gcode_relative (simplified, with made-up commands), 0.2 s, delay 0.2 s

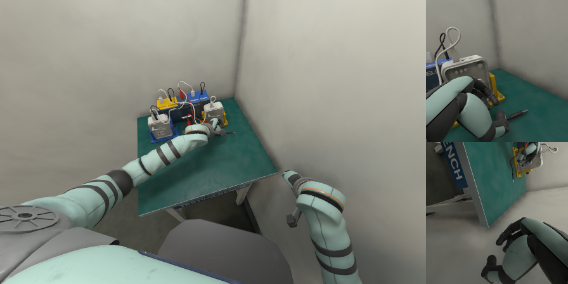R 357 -197 869, 18 -49 -85, 83 54 -14, 12, tips 15 22 90, 15 57 92, 5 37 62. L 569 88 842, 30 -55 -78, -93 -34 -12, 5, tips 15 -27 90, 15 -52 92, 5 -37 63. Base. Head 14 49. Camera 121 19 1380, 56 16 -81, 24 -97 -2

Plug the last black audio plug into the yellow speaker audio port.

T1 G91 G1 X0.0 Y0.0 Z0.0 A0.0 B0.0 C0.0 S12.2
T2 G91 G1 X0.4 Y0.2 Z-0.2 A-0.2 B-0.2 C-0.1 S4.7
